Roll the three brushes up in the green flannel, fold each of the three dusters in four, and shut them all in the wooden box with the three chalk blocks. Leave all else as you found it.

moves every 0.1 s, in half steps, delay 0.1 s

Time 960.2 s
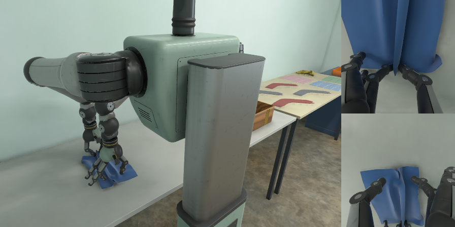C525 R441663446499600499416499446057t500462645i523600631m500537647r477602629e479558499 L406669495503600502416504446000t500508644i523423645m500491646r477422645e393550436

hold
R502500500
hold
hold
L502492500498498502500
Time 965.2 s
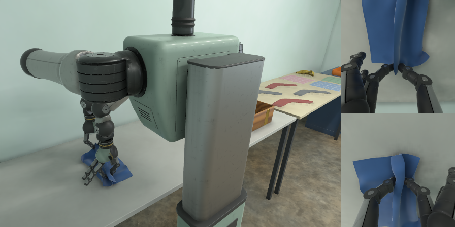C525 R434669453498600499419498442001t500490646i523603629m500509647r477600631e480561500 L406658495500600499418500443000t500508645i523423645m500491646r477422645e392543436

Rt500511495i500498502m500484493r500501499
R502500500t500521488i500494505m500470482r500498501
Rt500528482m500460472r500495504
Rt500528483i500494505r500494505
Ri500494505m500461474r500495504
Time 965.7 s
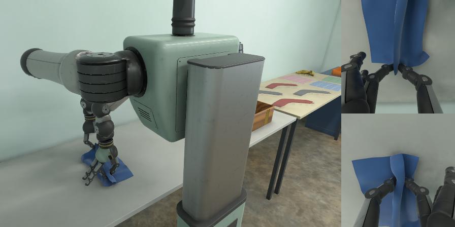C525 R434669453498600499419498442000t500492646i523599632m500508647r477596635e480561500 L406658495500600499418500443000t500508645i523423645m500491646r477422645e392543436

Ri500494505r500497502
Ri500493505r500497502
R502498500i500493504 L502496500
R502490498i500494504r500497502 L500490498502500500500
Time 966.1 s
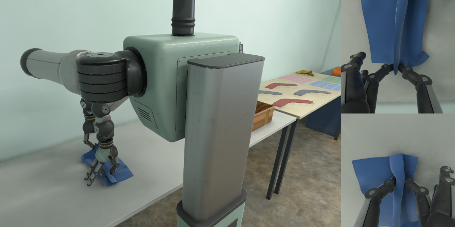C525 R434669453498600499419498442000t500492646i523591639m500508647r477590639e480561500 L406658495500600499418500443000t500508645i523423645m500491646r477422645e392543436

R504482498502502498500i500494503 L500482496
R504476500i500494503 L498474494500498500500
R502472498502502498500i500496502 L496470494500496500500
R502468498i500495502 L494470494500496500500
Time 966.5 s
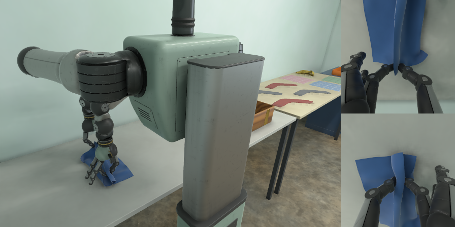C525 R434666453499600500418499443000t500492646i523584642m500508647r477588641e480560500 L405654494500600500418500443000t500508645i523423645m500491646r477422645e391541434

R502462498500498500500i500496502 L496468492500496500500
R502458500500496500500i500496502 L496466492500496500500e492476490
R502456498500496500500i500497501 L492464492500496500500e496472492
R502452496500496500500 L492464490498496500500e494476490
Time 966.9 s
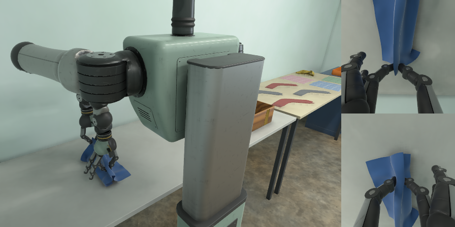C525 R434657453500600500419500442000t500492646i523579645m500508647r477587641e479554501 L403647492500600501420501440000t500508645i523423645m500491646r477422645e388535431

R502452494500496498500 L492464490498496500500
R498450496500496500500 L494462490
R496448492500496500500 L492462490500496500500
R496446492500496500500e490454494 L492462490
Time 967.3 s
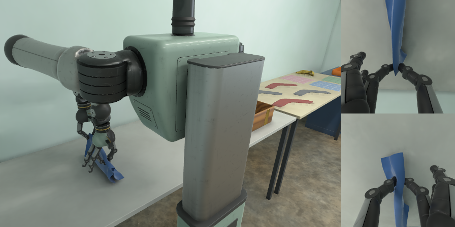C525 R433647452500600500420500439000t500492646i523577645m500508647r477587641e479548502 L401639490500600500421500438000t500508645i523423645m500491646r477422645e386530427

R496446490500494500500e488436490 L492462490500496500500
R496446492500494500500e494432488 L494462490
R496446492500496500500e494438484 L494462492500498500500
R496448492500496500500e498450490 L494464490500496500500
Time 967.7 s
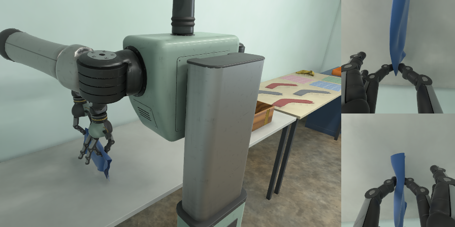C525 R431635450500600500423500436000t500492646i523577645m500508647r477587641e477534499 L399631488501600500423501436000t500508645i523423645m500491646r477422645e385526423

R496452492500496500500e498456486 L492466490
R498468496 L496478494
hold
hold
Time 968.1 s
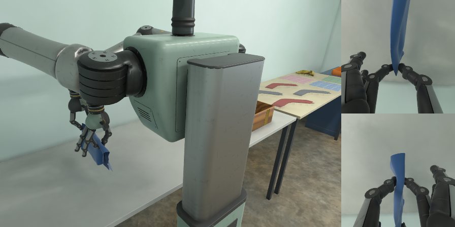C525 R430627449500600500424500435000t500492646i523577645m500508647r477587641e477527498 L397626487501600500424501435000t500508645i523423645m500491646r477422645e384523421

hold
hold
hold
hold
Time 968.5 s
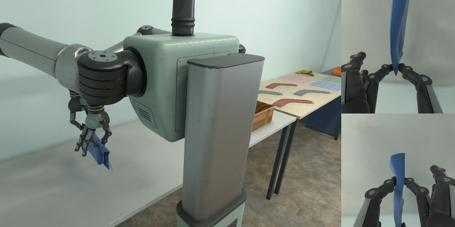C525 R430627449500600500424500435000t500492646i523577645m500508647r477587641e477527498 L397626487501600500424501435000t500508645i523423645m500491646r477422645e384523421

hold
hold
hold
hold
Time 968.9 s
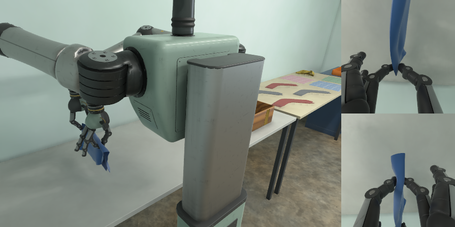C525 R430627449500600500424500435000t500492646i523577645m500508647r477587641e477527498 L397626487501600500424501435000t500508645i523423645m500491646r477422645e384523421

L504498500
hold
hold
hold
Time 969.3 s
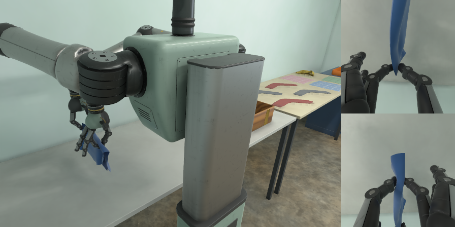C525 R430627449500600500424500435000t500492646i523577645m500508647r477587641e477527498 L398626487501600500424501435000t500508645i523423645m500491646r477422645e384523421

hold
hold
hold
hold
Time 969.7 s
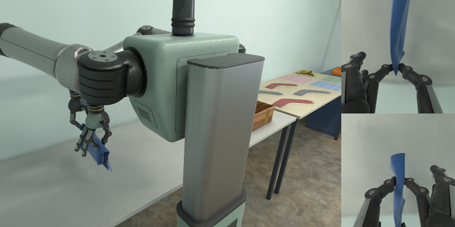C525 R430627449500600500424500435000t500492646i523577645m500508647r477587641e477527498 L398626487501600500424501435000t500508645i523423645m500491646r477422645e384523421

hold
hold
hold
hold
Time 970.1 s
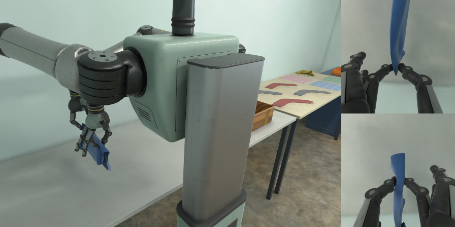C525 R430627449500600500424500435000t500492646i523577645m500508647r477587641e477527498 L398626487501600500424501435000t500508645i523423645m500491646r477422645e384523421

hold
hold
hold
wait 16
R508518502 L506516504500500502500
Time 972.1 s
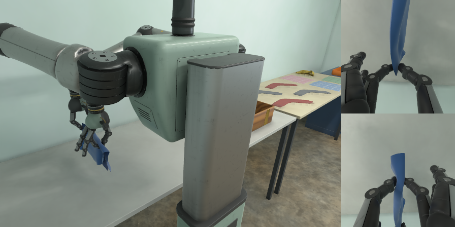C525 R430627449500600500424500435000t500492646i523577645m500508647r477587641e477527498 L398626487501600500424501435000t500508645i523423645m500491646r477422645e384523421

R512536506498500502500 L512536508
R514544510496500504500 L514544508
R514542512494500506500 L514544510
R516540512 L516542512
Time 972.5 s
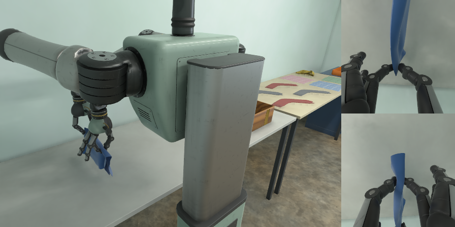C525 R432635450498600498424498435000t500492646i523577645m500508647r477587641e478532500 L399634488500600500424500435000t500508645i523423645m500491646r477422645e385527424

R520538514496500504500 L520538512500498502500
R522536514496500504500 L522536514e516518530
R524536518498500504500 L524534516500500500500e518518532
R526534520498500504500 L528532520e518528530
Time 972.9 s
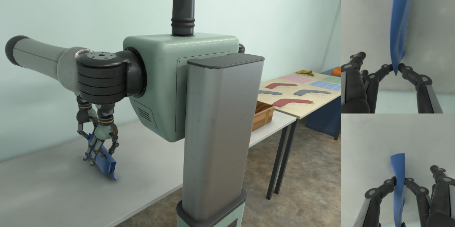C525 R436643453495600495424494435000t500492646i523577645m500508647r477587641e481538506 L403643491499600500424499434000t500508645i523423645m500491646r477422645e388533429

R528532522496500504500 L528532520e520528530
R530532522496500504500 L526534520
R528530522496500504500 L528530522
R530530520496500504500 L530530520
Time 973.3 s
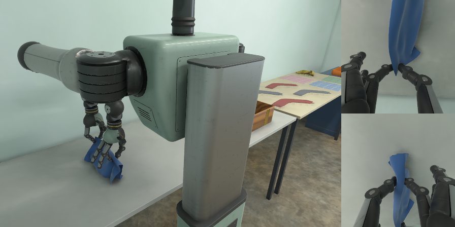C525 R441651458493600493425490435000t500492646i523577645m500508647r477587641e486542512 L408650496500600500424499435000t500508645i523423645m500491646r477422645e392538435

R530528522498500504500 L530528522
R530526524496500506500e532512532 L532526522
R532526526496500506500 L532524524
R532522526496500506500 L532524524
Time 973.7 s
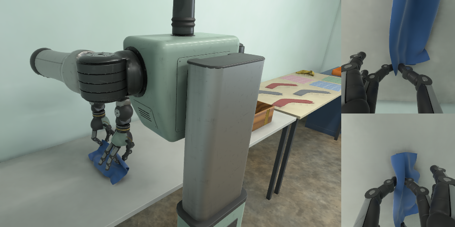C525 R448658464489599491425485435000t500492646i523577645m500508647r477587641e494547520 L415657502500600499424499435000t500508645i523423645m500491646r477422645e398545443

R532522524494500506500 L532522524
R530520524494500506500 L532520524
R532520524496500504500 L530518524
R530516524496500504500 L530516522
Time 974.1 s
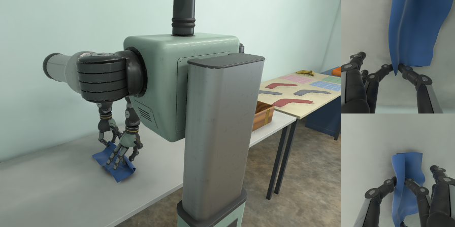C525 R454662469485598487426480436000t500492646i523577645m500508647r477587641e501549526 L421662507499600499424499435000t500508645i523423645m500491646r477422645e403548447

R528514524496500504500 L528514520
R526510520498500504500e536504521 L528510520
R526510520498500504500e534500520 L528508520
R526510520498500504500e536502519 L526508520
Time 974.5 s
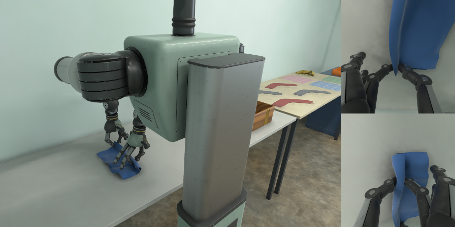C525 R460666474482597485426476436000t500492646i523577645m500508647r477587641e512551532 L428665512499600499424499435000t500508645i523423645m500491646r477422645e411553453

R524508518496500504500e536502517 L524508516
R516504510e522502510 L516504510
hold
R500498498
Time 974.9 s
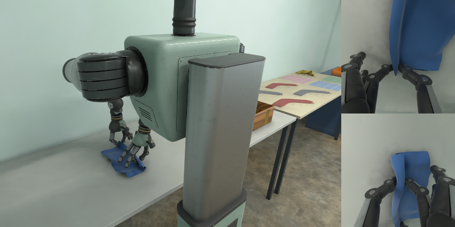C525 R464667477480597483427474437000t500492646i523577645m500508647r477587641e517551534 L431666515499600500424499435000t500508645i523423645m500491646r477422645e415554455

hold
hold
hold
L500498496
